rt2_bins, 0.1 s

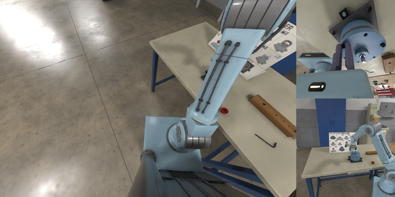R 464 -217 961, 2 0 -100, 20 -98 0, 9. Camera 2 188 1428, 43 3 -90, 6 -100 0

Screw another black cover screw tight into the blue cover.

0 127 128 128 129 129 86 255
